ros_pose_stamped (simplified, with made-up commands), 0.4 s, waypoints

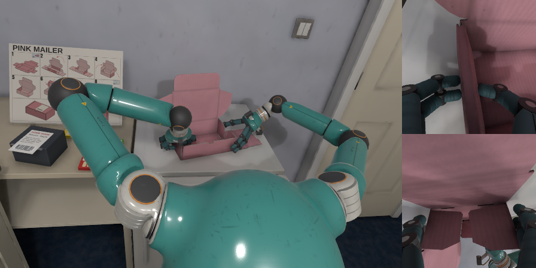R 551 -92 28, -9 79 -61, -99 -12 0, 126, tips 0 -79 143, 12 78 144, -12 79 144. L 506 114 22, 55 -6 -83, 8 -99 12, 22, tips 0 21 130, 12 -20 131, -12 -17 131. Base. Camera -311 214 627, 81 -18 -55, -15 -98 11
right_pose: {position: {x: 0.5512, y: -0.0918, z: 0.0276}, orientation: {x: -0.668, y: 0.596, z: 0.333, w: 0.294}}
right_gripper: {position: 0.1261}
right_thumb: {thumb_x: 0.0000, thumb_y: -0.0788, thumb_z: 0.1433}
right_index: {index_x: 0.0115, index_y: 0.0776, index_z: 0.1444}
right_middle: {middle_x: -0.0115, middle_y: 0.0791, middle_z: 0.1443}
left_pose: {position: {x: 0.5062, y: 0.1142, z: 0.0215}, orientation: {x: 0.955, y: 0.055, z: 0.287, w: 0.048}}
left_gripper: {position: 0.0222}
left_thumb: {thumb_x: 0.0000, thumb_y: 0.0208, thumb_z: 0.1296}
left_index: {index_x: 0.0115, index_y: -0.0196, index_z: 0.1309}
left_middle: {middle_x: -0.0115, middle_y: -0.0174, middle_z: 0.1308}
base: {forward: 0.0000, left: 0.0000, turn_left: 0.000}

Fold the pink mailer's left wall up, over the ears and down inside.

right_pose: {position: {x: 0.5512, y: -0.0920, z: 0.0272}, orientation: {x: -0.668, y: 0.597, z: 0.333, w: 0.294}}
right_thumb: {thumb_x: 0.0000, thumb_y: -0.0787, thumb_z: 0.1434}
right_index: {index_x: 0.0115, index_y: 0.0777, index_z: 0.1443}
right_middle: {middle_x: -0.0115, middle_y: 0.0777, middle_z: 0.1444}
left_pose: {position: {x: 0.5047, y: 0.1201, z: 0.0207}, orientation: {x: 0.952, y: 0.099, z: 0.289, w: 0.035}}
left_gripper: {position: 0.0140}
left_thumb: {thumb_x: 0.0000, thumb_y: 0.0153, thumb_z: 0.1270}
left_index: {index_x: 0.0115, index_y: -0.0154, index_z: 0.1289}
left_middle: {middle_x: -0.0115, middle_y: -0.0138, middle_z: 0.1288}
